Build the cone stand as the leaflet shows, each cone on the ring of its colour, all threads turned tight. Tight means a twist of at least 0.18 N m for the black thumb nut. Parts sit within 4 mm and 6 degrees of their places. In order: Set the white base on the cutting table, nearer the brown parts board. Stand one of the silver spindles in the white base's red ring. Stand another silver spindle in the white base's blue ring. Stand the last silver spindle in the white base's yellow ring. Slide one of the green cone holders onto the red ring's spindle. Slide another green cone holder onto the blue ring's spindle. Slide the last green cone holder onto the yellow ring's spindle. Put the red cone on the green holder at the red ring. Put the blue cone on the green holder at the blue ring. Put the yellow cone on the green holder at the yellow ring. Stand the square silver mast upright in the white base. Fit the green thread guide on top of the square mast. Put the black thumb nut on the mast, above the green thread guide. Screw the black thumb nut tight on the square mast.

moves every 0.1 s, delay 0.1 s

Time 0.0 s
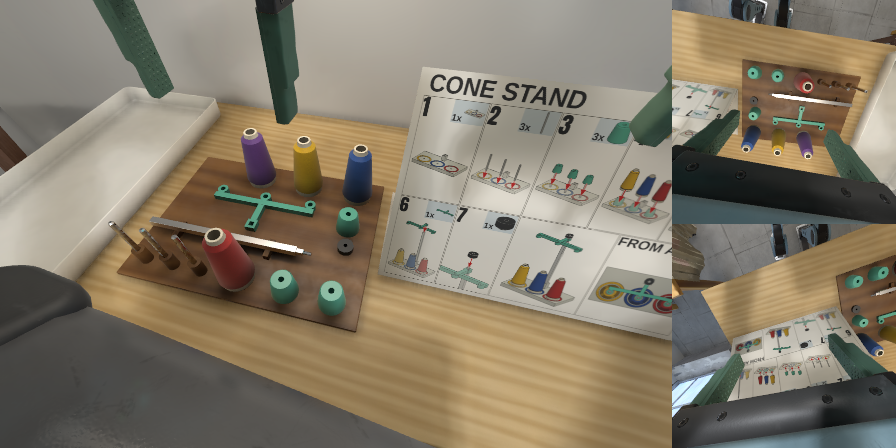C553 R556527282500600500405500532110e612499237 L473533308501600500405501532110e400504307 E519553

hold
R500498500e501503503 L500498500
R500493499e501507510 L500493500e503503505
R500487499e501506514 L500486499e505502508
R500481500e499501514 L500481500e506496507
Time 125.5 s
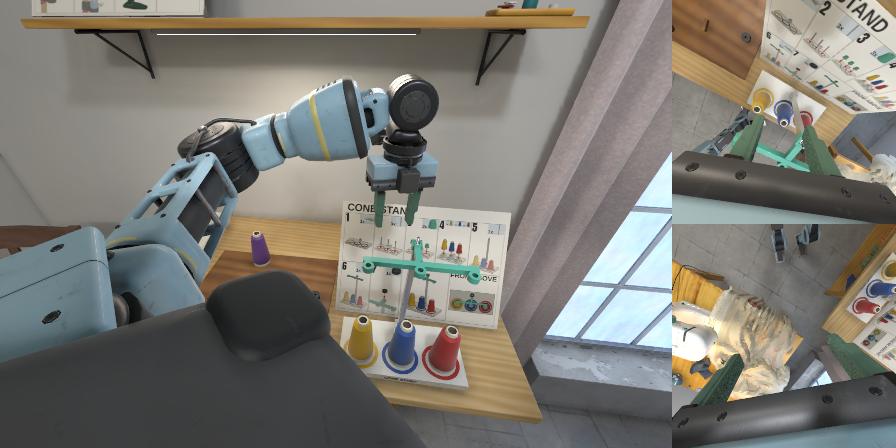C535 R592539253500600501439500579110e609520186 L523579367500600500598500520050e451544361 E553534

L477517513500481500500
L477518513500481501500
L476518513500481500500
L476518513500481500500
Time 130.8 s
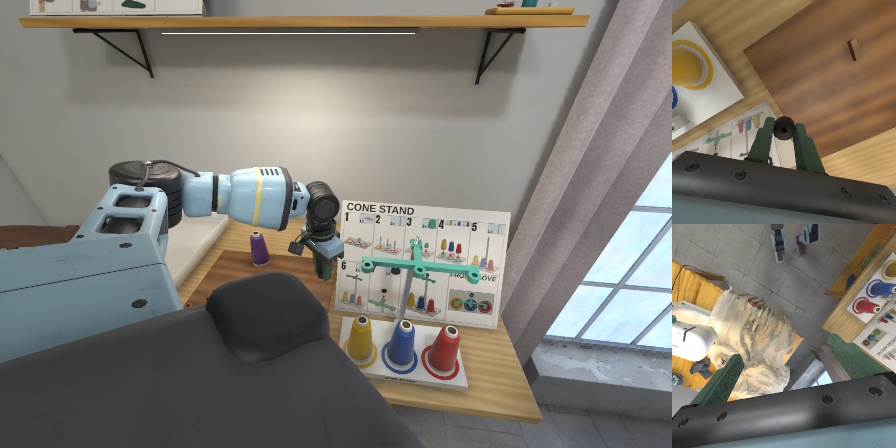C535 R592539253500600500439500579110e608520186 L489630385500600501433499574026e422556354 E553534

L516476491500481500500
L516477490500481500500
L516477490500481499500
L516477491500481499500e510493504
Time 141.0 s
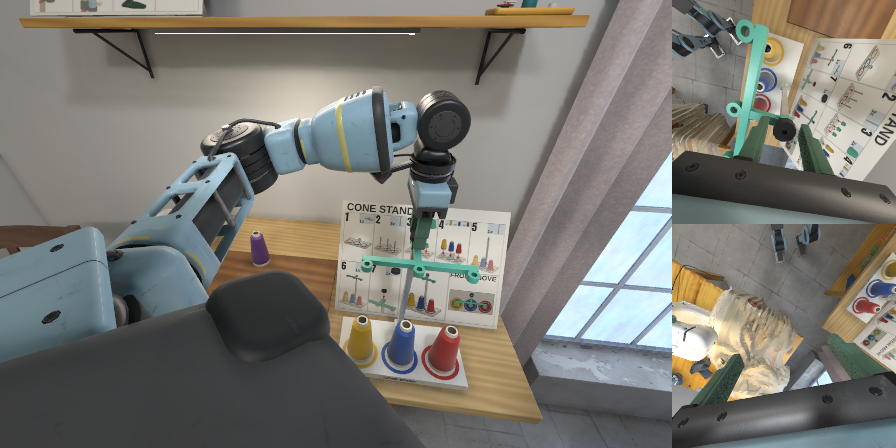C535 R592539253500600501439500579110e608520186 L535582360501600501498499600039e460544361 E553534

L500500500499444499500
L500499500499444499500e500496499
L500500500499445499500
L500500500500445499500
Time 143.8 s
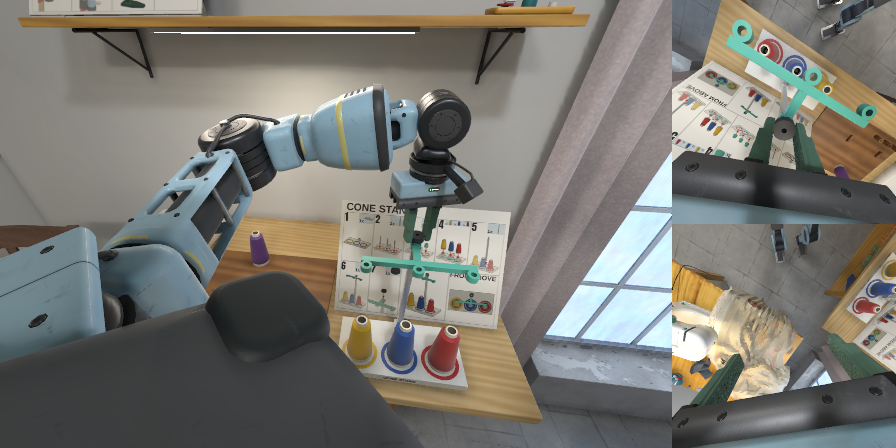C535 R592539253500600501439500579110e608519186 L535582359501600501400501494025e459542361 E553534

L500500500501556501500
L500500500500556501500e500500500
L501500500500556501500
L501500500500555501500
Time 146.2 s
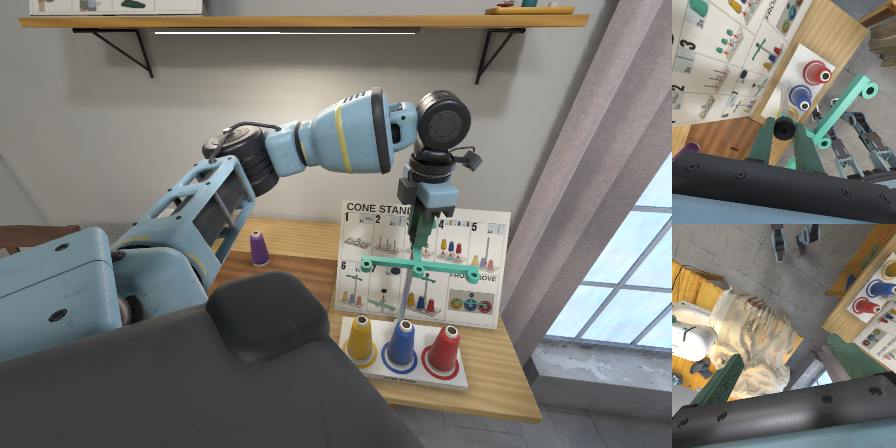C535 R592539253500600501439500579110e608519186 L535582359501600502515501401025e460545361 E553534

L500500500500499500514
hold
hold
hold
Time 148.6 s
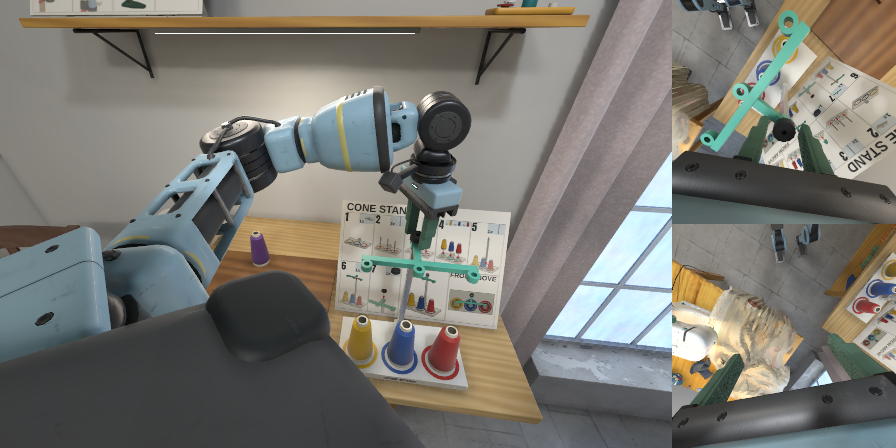C535 R592539253500600500439500579110e608520186 L535582359501600502460499591039e460543361 E553534

L500500500499444499500e499497500
L500501500499445499500
L500500500500445499500
L500500500500444499500
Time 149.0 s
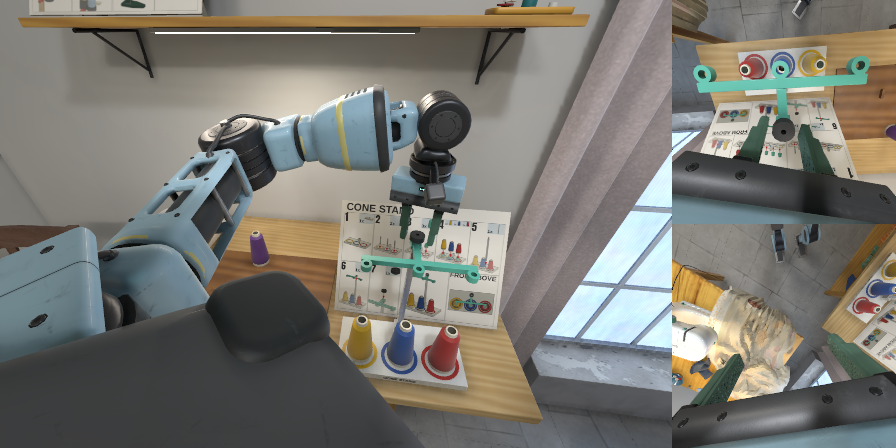C535 R592539253500600500439500579110e608520186 L535582359501600502405500532039e460542361 E553534

L500500500499444499500e499497499
L500500500499444499500
L500499500500444499500
L500502500500445499500
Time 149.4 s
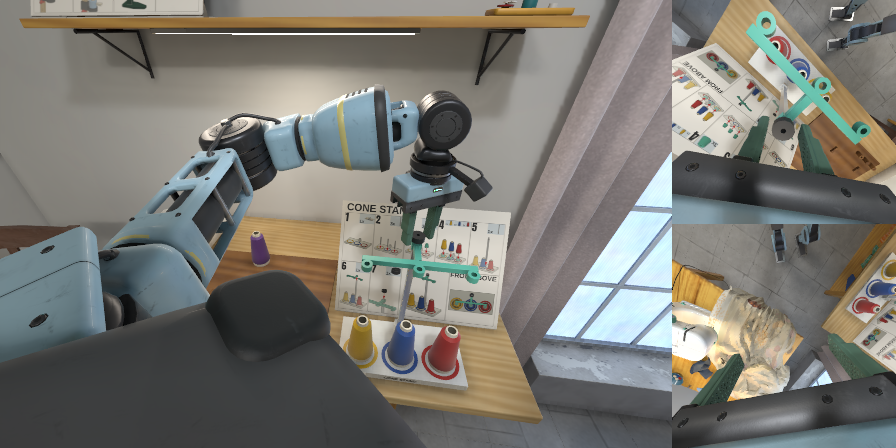C535 R592539253500600501439500579110e608519186 L536582360501600501412502452039e460542361 E553534

L500500500500449499500e499497500
L500500500500467499500
L500500500500487499500
L500500500500498500500
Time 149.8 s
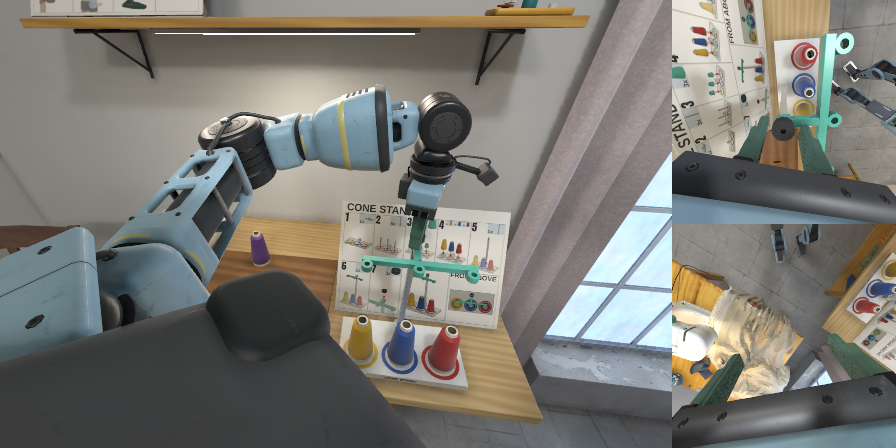C535 R592539253500600500439500579110e608520186 L535583360501600502462502407039e460541361 E553534

hold
L500500500500500500461
hold
hold
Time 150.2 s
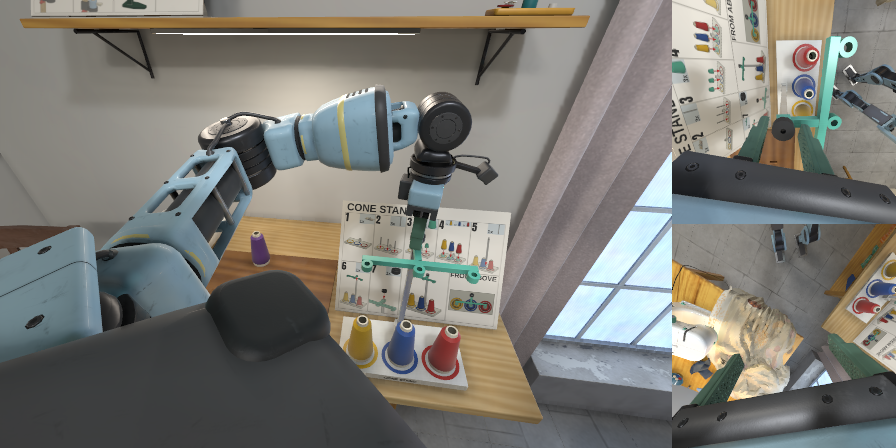C535 R592539253500600501439500579110e608520186 L535583360501600502464502407034e460541361 E553534

hold
L500499500500504500500
L500500500500523500500
L500500500500544501500
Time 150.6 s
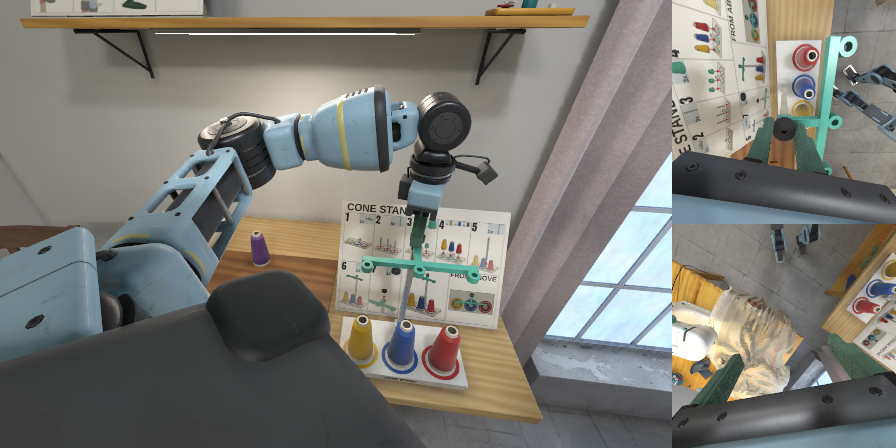C535 R592539253500600501439500579110e608520186 L535583360501600502462502407027e460541361 E553534

L500500500501554501500
L500500500501556501500e500499500
L500500500501556501500
L500500500500555501500
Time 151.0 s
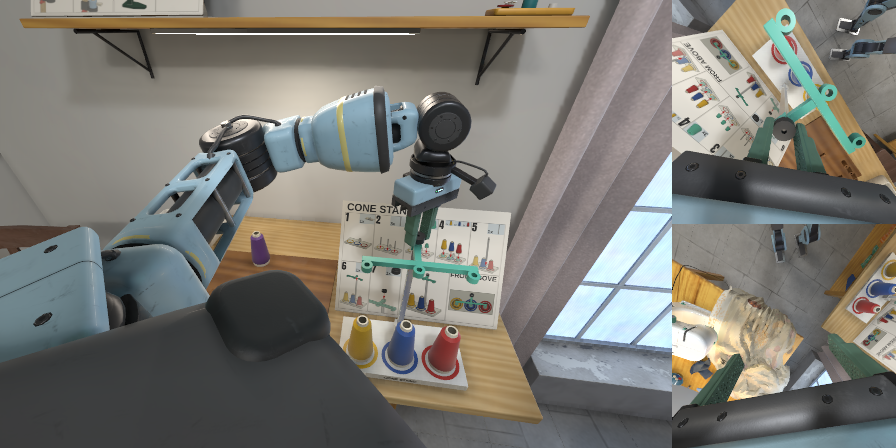C535 R592539253500600501439500579110e608520186 L535583360501600502411502455027e460542361 E553534

L500500500500555501500
L500500500501556501500e500500500
L500500500501556501500
L500500500500556501500
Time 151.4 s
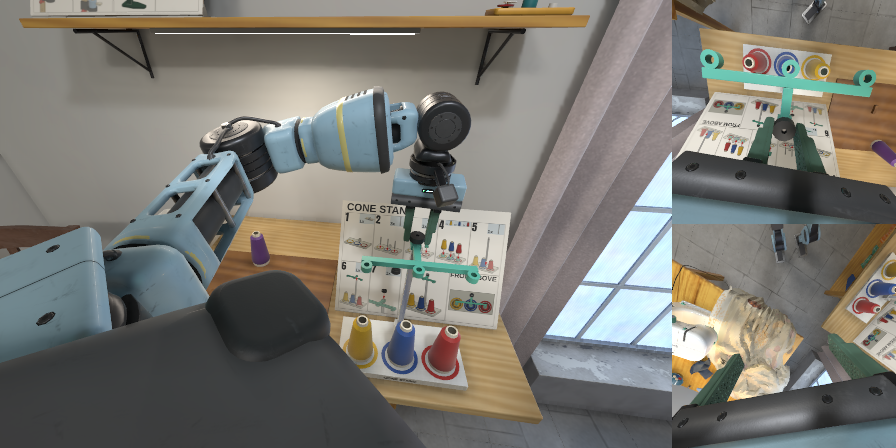C535 R592539253500600501439500579110e608520186 L535583360501600502406500535027e460543361 E553534

L500500500500555501500
L500500500500555501500e500499500
L500500500501556501500
L500500500501556501500
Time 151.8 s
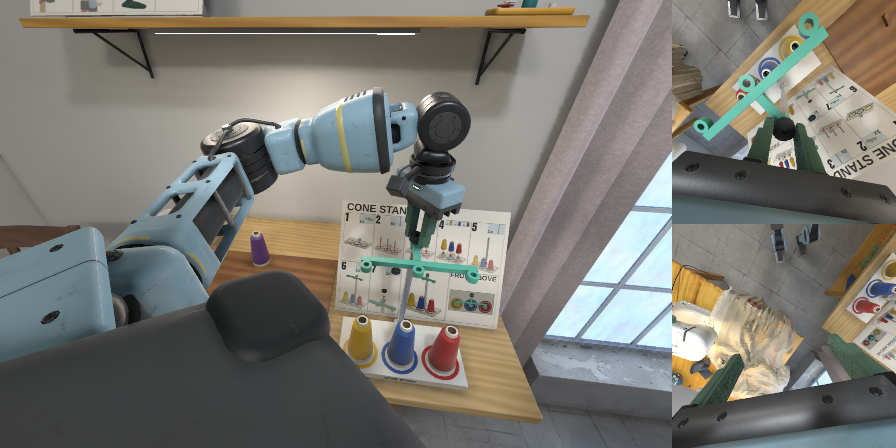C535 R592539253500600501439500579110e608520186 L535583360501600502461499592027e460543361 E553534

L500500500501556501500
L500500500501556501500e500500500
L500500500501556501500
L500500500501555501500
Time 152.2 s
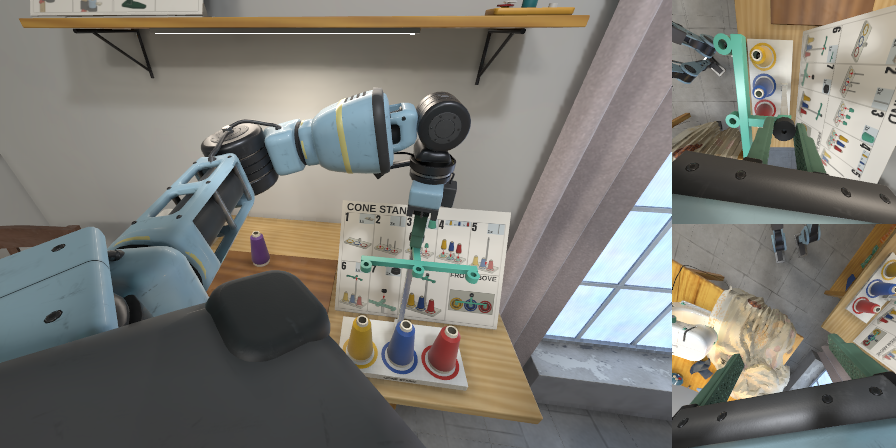C535 R592539253500600501439500579110e608520186 L535583359501600502542498591027e460544361 E553534

L501500500501555501500
L501500500501556501500e500499500
L500500500500556501500
L500500500500555501500
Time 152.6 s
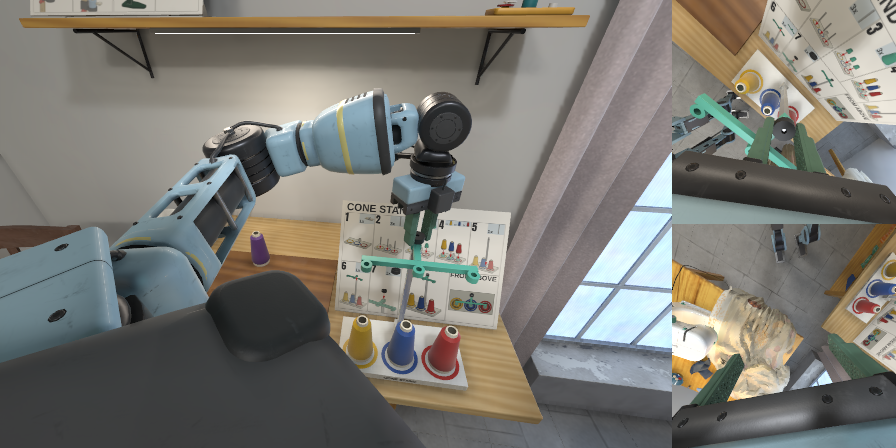C535 R592539253500600501439500579110e608520186 L535583359501600502595499531027e460545361 E553534

L500500500500556500500
L500500500500556500500e499500500
L500500500501555500500
L500500500501556501500
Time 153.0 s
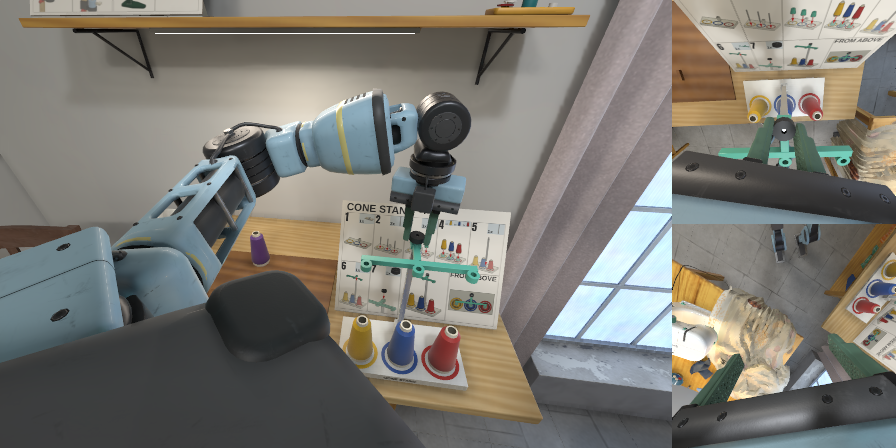C535 R592539253500600501439500579110e608520186 L535583360501600502588500452027e460545361 E553534

L500500500500555501500
L500500500500552501500e500499500
L500500500500533500500
L500500500500512500500
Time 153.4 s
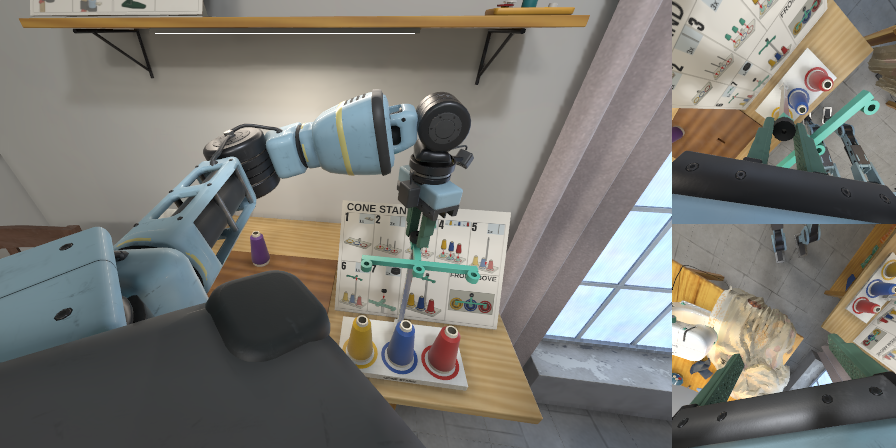C535 R592539253500600501439500579110e608520186 L535583360501600502526501403026e460546361 E553534

L500500500500502500500
hold
L500500500500500500512
hold
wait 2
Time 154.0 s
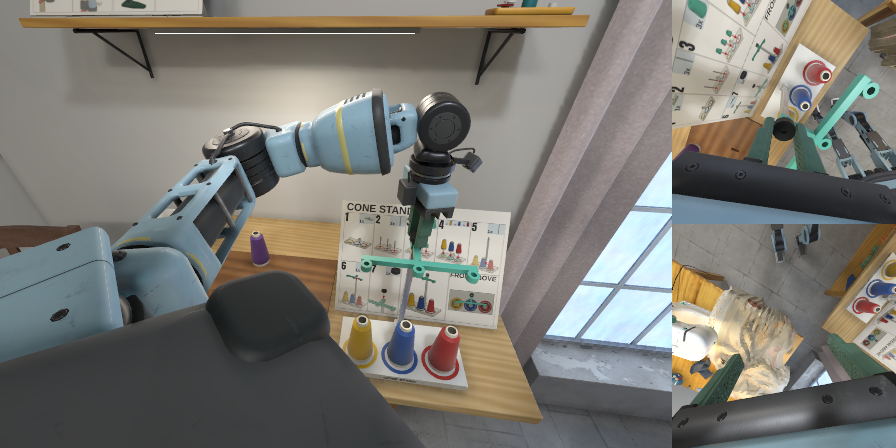C535 R592539253500600501439500579110e608520186 L535583360501600502515502401026e460545361 E553534

hold
hold
L500500500500496500500
L500500500500477500500
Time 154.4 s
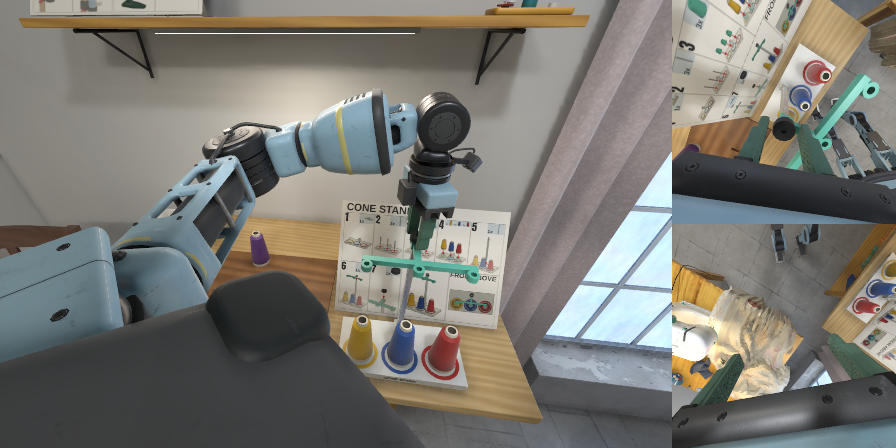C535 R592539253500600501439500579110e608520186 L535583360501600502515502401038e460545361 E553534

L500500500500457499500
L500500500500447499500e499498500
L500500500499444499500
L500499500499445499500
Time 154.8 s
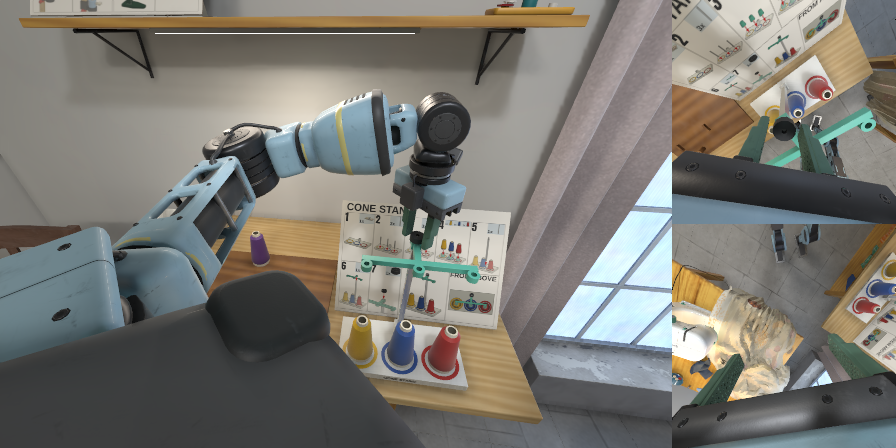C535 R592539253500600501439500579110e608520186 L535583360501600502563501423038e460545361 E553534

L500500500500444499500
L500500500500444499500e499497500
L500500499499444499500
L500500500499445499500
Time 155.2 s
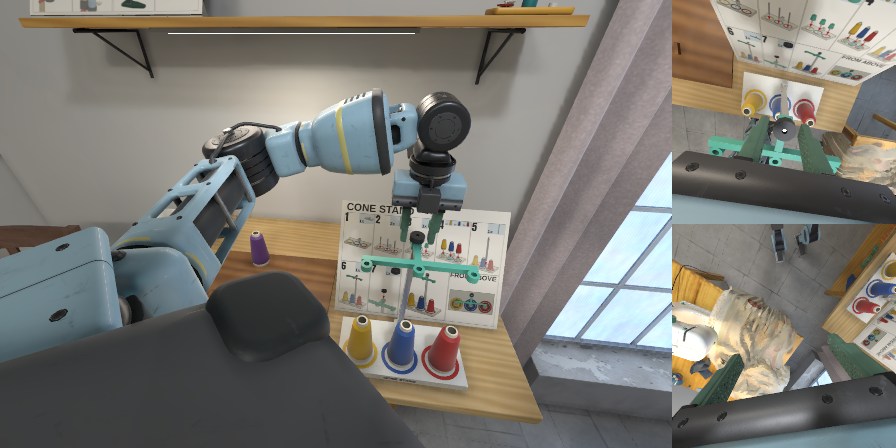C535 R592539253500600501439500579110e608520186 L535583359501600502600499494038e460545361 E553534

L500500500500444499500e500499500
L500500500500445499500
L500499500499445499500e500495499
L500500500499445499500
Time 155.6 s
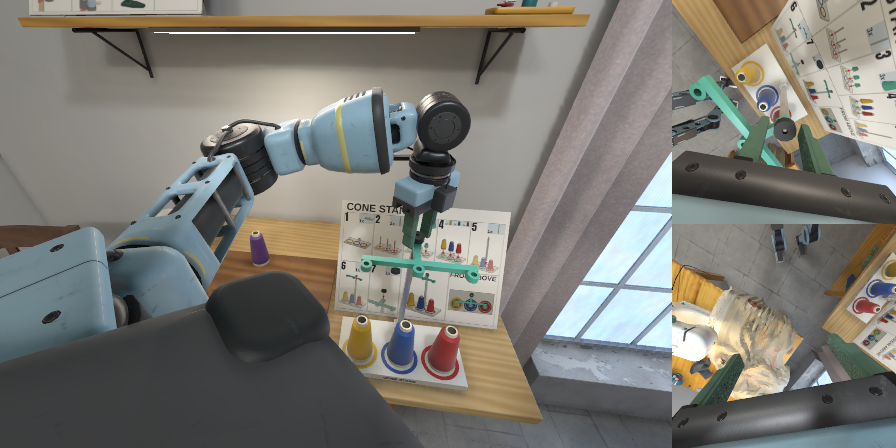C535 R592539253500600501439500579110e608519186 L535582359501600502572498569038e460544361 E553534

L500499500500444499500
L500502500499444499500
L501500500499444499500
L500499500499444499500e500496500
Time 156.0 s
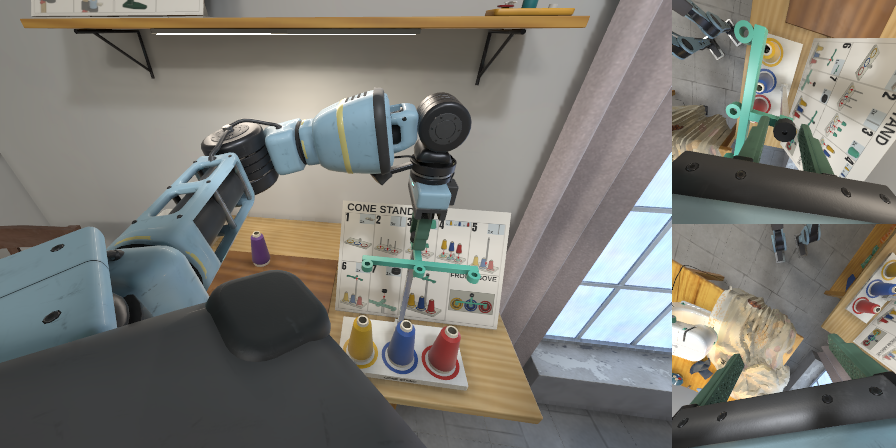C535 R592539253500600500439500579110e608520186 L536583360501600502499498600038e460544361 E553534

L500499500500444499500
L500500500500444499500
L500500500499444499500
L500500500499444499500e499497500
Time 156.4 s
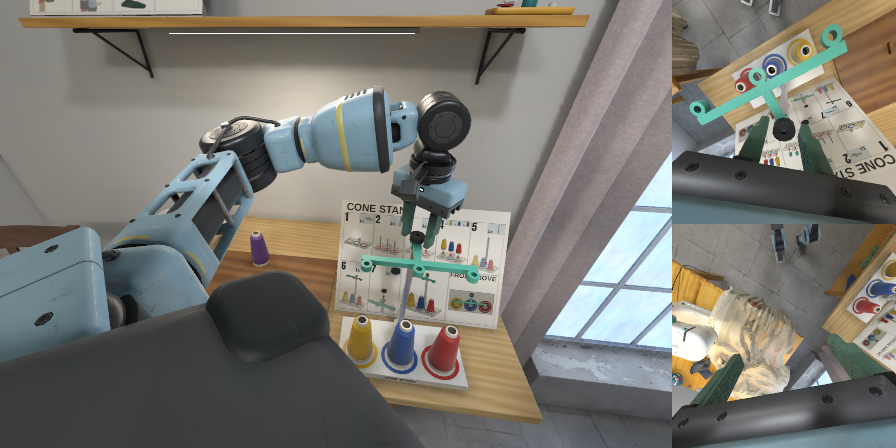C535 R592539253500600501439500579110e608520186 L535582359501600502426500567038e460543361 E553534

L500500500500445499500
L500500500500445499500
L500499500499444499500
L499500500499444499500e499497499
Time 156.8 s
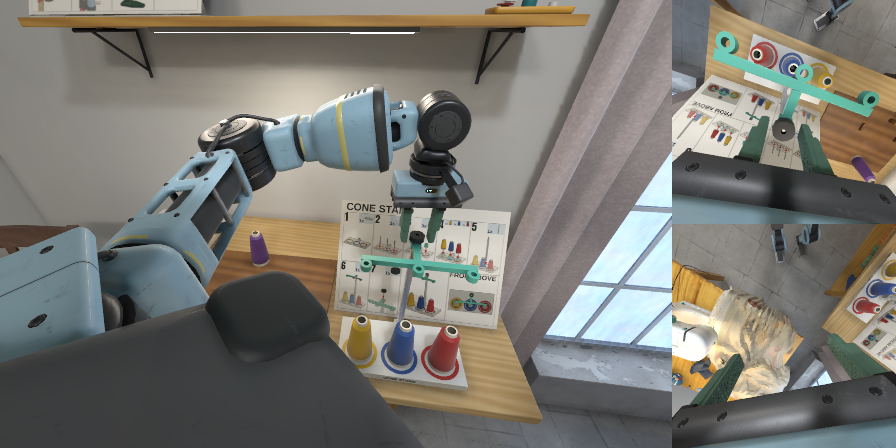C535 R592539253500600501439500579110e608519186 L535582359501600502400501492038e459542361 E553534

L500500500500445499500
L500500500500445499500
L500502500499448499500
L500500500500467499500e499497500
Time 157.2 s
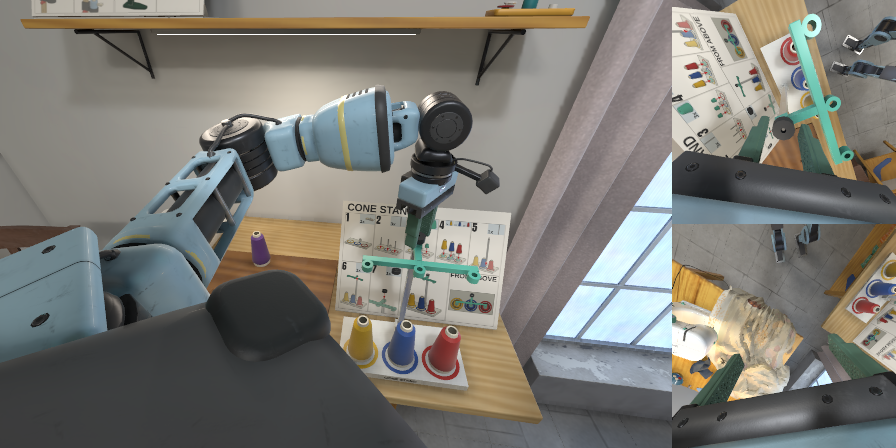C535 R592539253500600501439500579110e609520186 L536583360501600502438502421038e460542361 E553534

L500499500500488500500
hold
hold
L500500500500500500461
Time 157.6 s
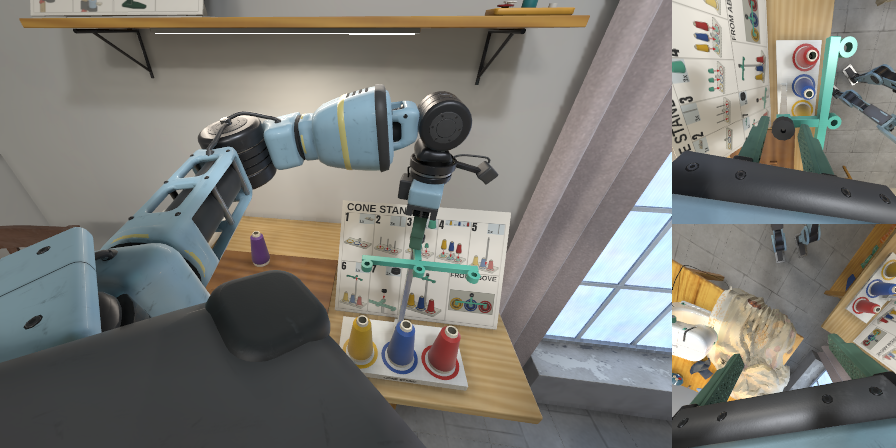C535 R592539253500600501439500579110e608520186 L535582360501600502464502407038e460541361 E553534

hold
hold
hold
L500500500500504500500
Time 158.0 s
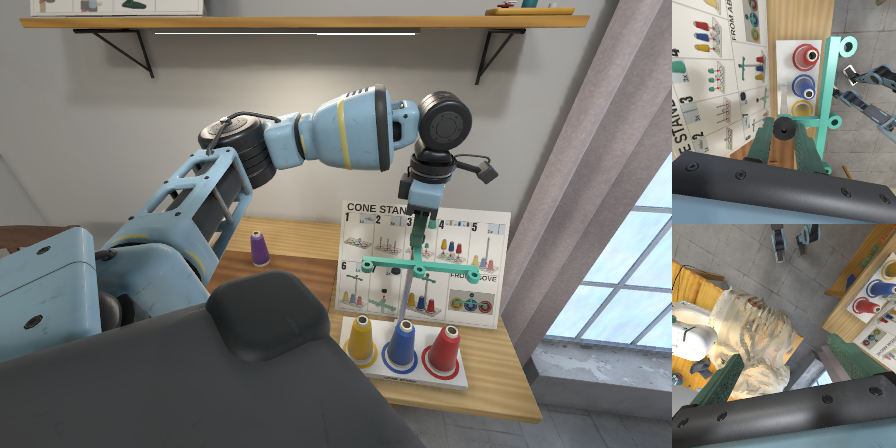C535 R592539253500600501439500579110e608520186 L535582360501600502464502407026e460541361 E553534

L500500500500523500500
L500500500500544500500
L500500500500554501500
L500500500501555501500e500500500
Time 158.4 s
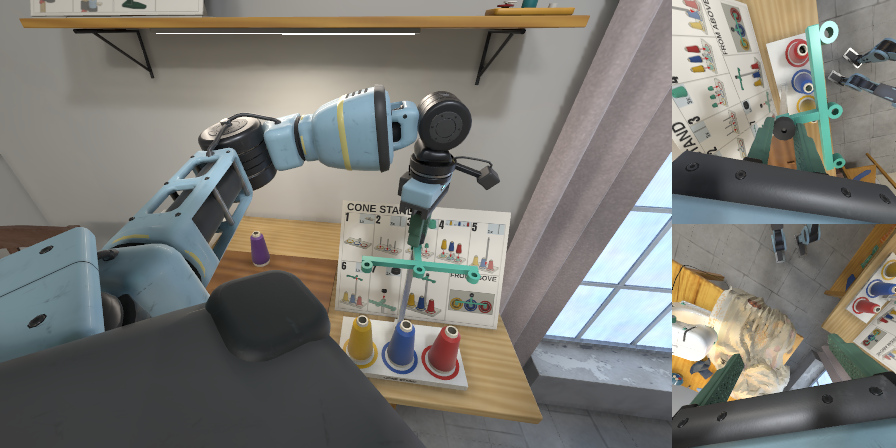C535 R592539253500600501439500579110e608520186 L535582360501600502436502423026e460542361 E553534

L500500500501555501500
L500500500500556501500
L500500500500556501500e500501500
L500500500500556501500
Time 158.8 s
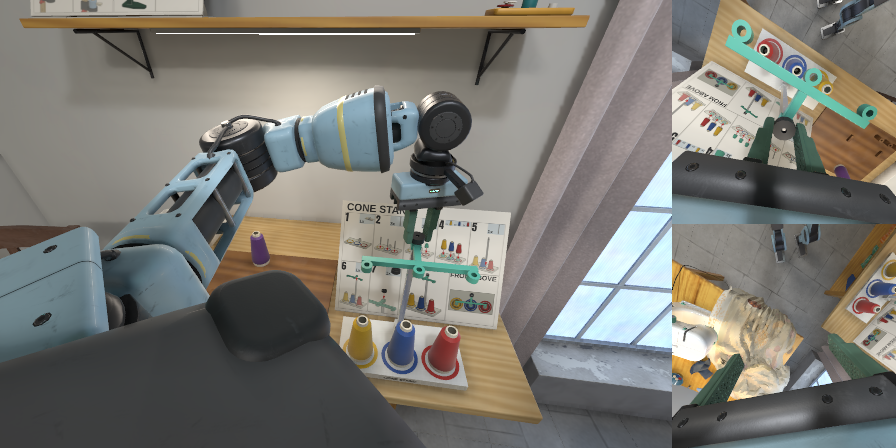C535 R592539253500600501439500579110e608520186 L535583360501600502400501494026e460543361 E553534

L500500500500555501500
L500500500500555501500e500500500
L500500500501555501500
L500501500501556501500
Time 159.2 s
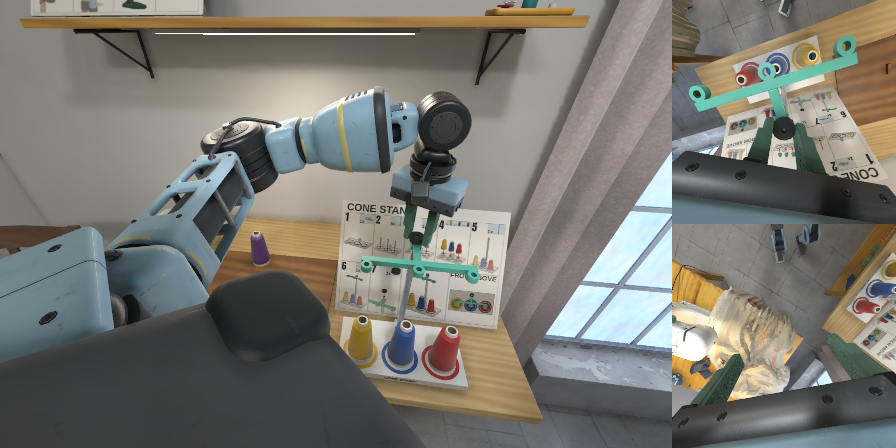C535 R592539253500600501439500579110e608520186 L535583360501600502428499569026e460543361 E553534

L500501500500556501500
L500501500500555501500e500500500
L500501500500556501500
L500501500500556501500
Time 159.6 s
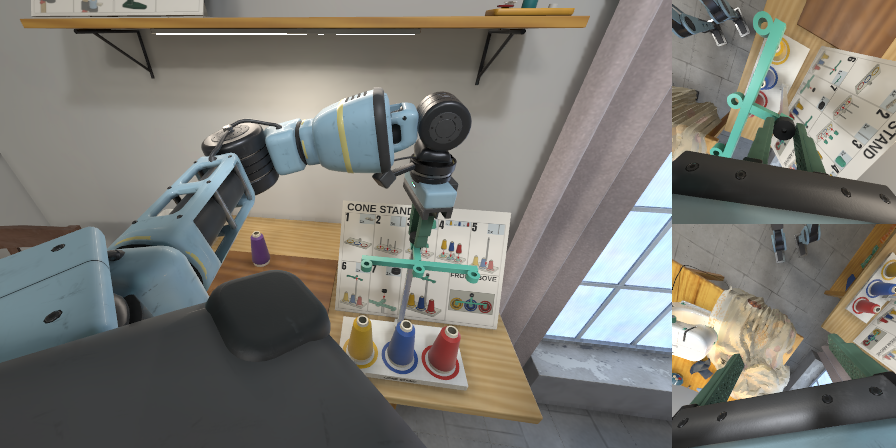C535 R592539253500600501439500579110e608520186 L535583360501600502501498600026e460544361 E553534

L500501500500556501500
L500501500501556501500e500500500
L500501500501556501500
L500501500500556501500
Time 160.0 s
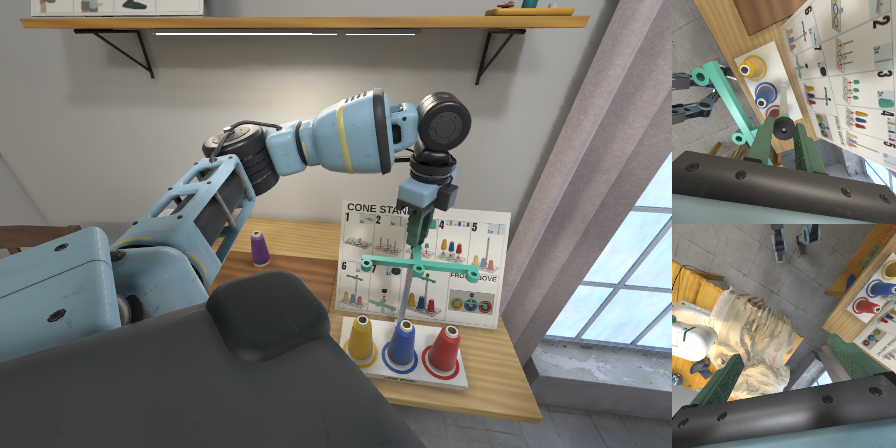C535 R592539253500600501439500579110e608520186 L535583360501600502575498567026e460544361 E553534

L500501500500556501500
L500501500500556501500e500500500
L500501500501556501500
L500501500501555501500
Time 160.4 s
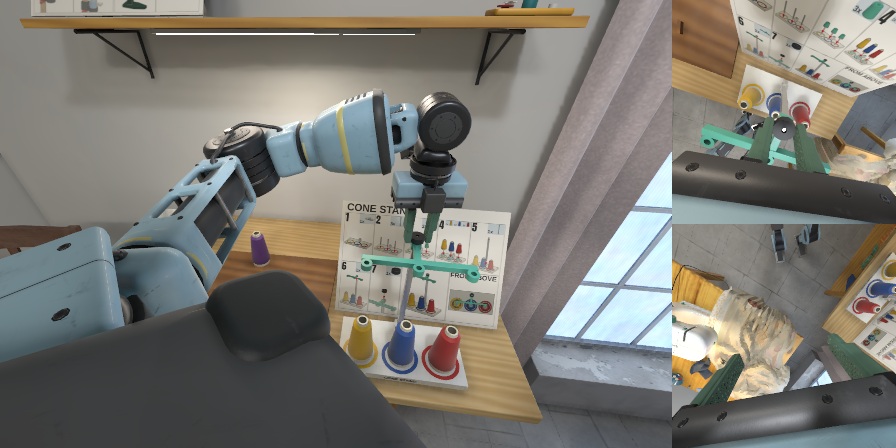C535 R592539253500600501439500579110e608520186 L536583360501600502600499490026e460545361 E553534

L500501500500555501500
L500501500500556501500e500499500
L500501500500556501500
L500501500500552501500
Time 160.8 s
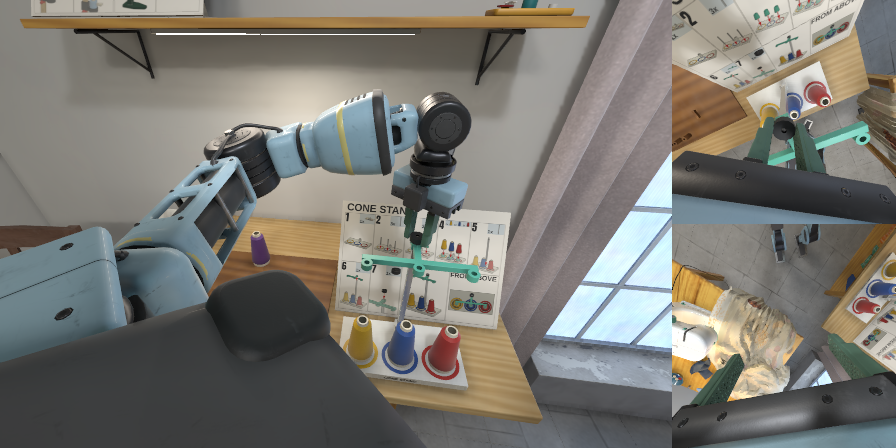C535 R592539253500600501439500579110e608520186 L536583360501600502561501421026e460545361 E553534

L500501500500533500500
L500501500500512500500
hold
L500501500500500500500
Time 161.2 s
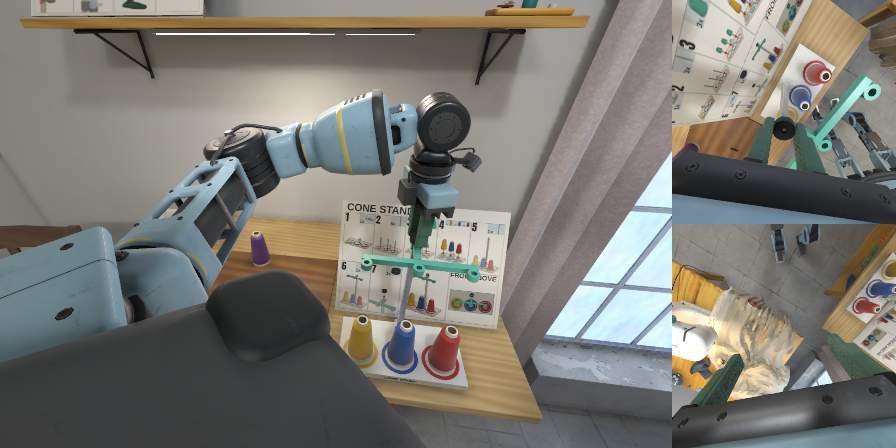C535 R592539253500600501439500579110e608520186 L535583360501600502516501401026e460546361 E553534

L500501500500500500513
hold
hold
hold
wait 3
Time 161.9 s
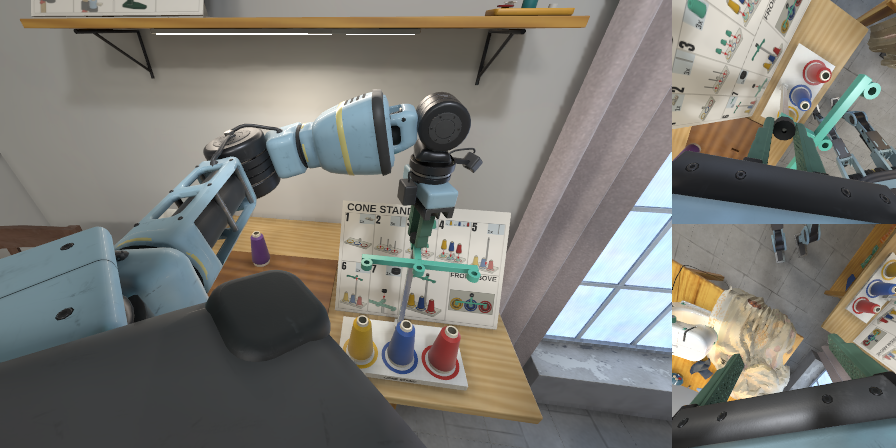C535 R592539253500600501439500579110e608520186 L535583360501600502515501401032e460546361 E553534

hold
L500499500500496500500
L500500500500477500500
L501500500500457499500e500497500
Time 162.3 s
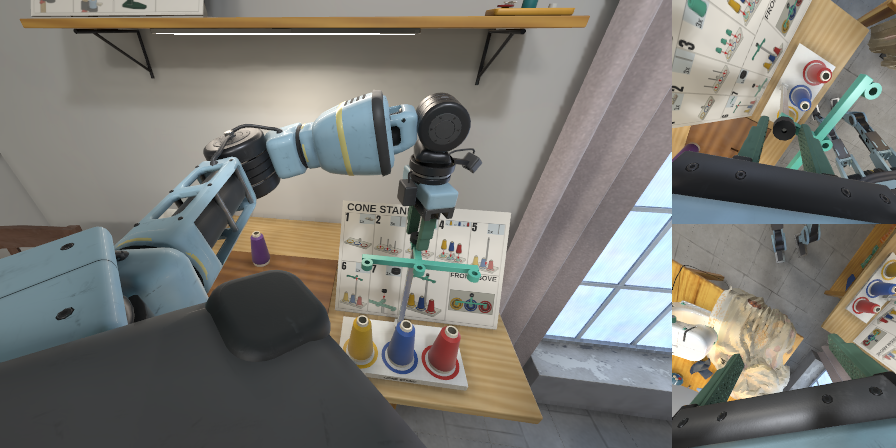C535 R592539253500600501439500579110e608520186 L535583360501600502517501402039e460546361 E553534

L501500500500447499500
L500499500499445499500
L500500500499445499500
L500501500500444499500e499497500
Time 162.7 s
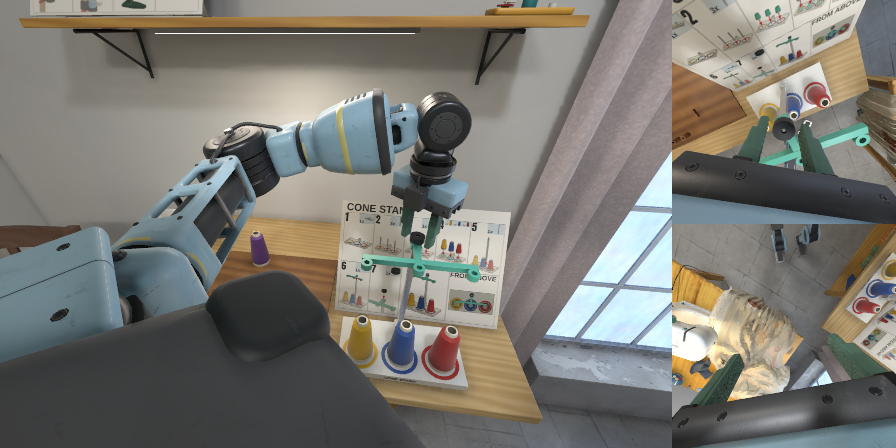C535 R592539253500600501439500579110e608520186 L535583360501600502577500436039e460545361 E553534

L500500500500445499500
L499499500499445499500
L500500500499445499500
L500501500500445499500e500497500
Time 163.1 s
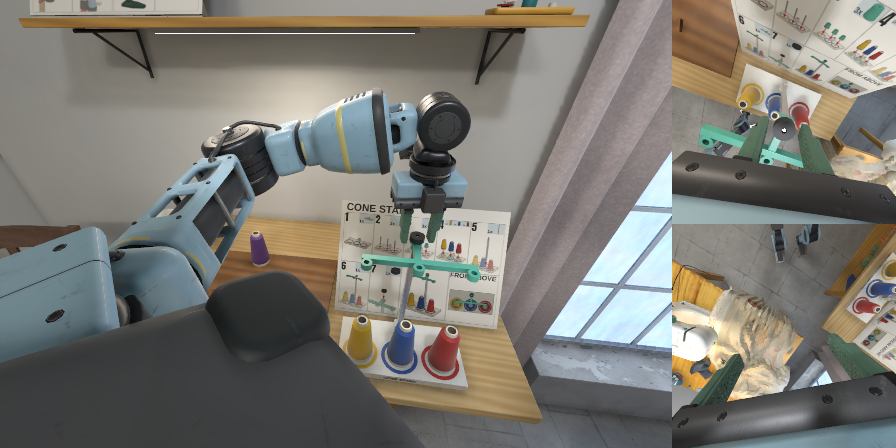C535 R592539253500600501439500579110e608520186 L535583360501600502599499513039e460545361 E553534

L500501500500445499500
L500499500499445499500
L500499500499445499500
L500500500499444499500e500496499
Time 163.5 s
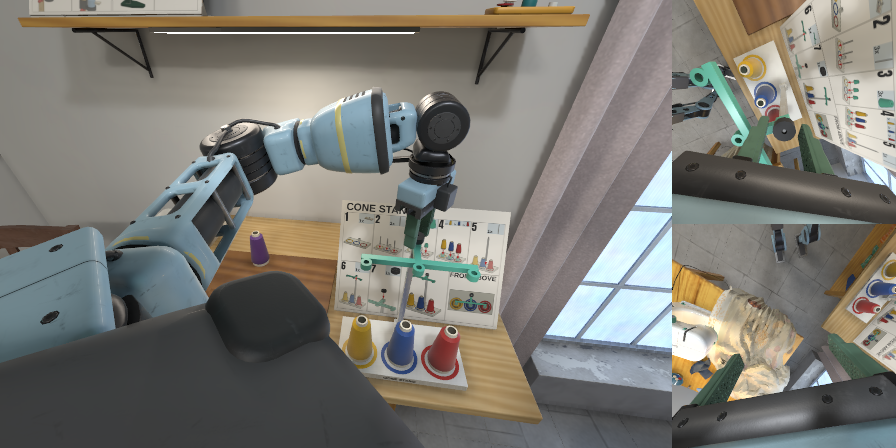C535 R592539253500600501439500579110e608519186 L535582359501600502559498581039e460544361 E553534

L500501500500444499500
L500500500500445499500
L500502500499446499500
L500499500499449499500
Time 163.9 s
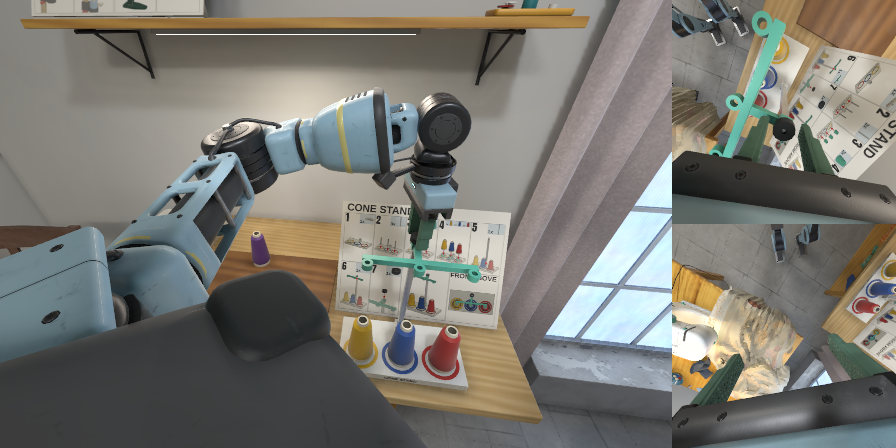C535 R592539253500600501439500579110e608520186 L536583360501600502482498598039e460544361 E553534

L500499500499467500500e500497500
L500500500500488500500
hold
hold
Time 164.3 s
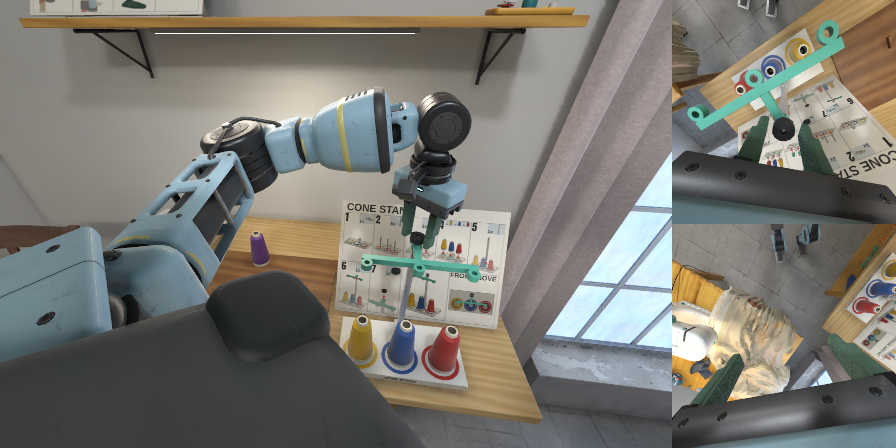C535 R592539253500600500439500579110e608520186 L535583360501600502437499578039e460543361 E553534

L500500500500500500461
hold
hold
hold
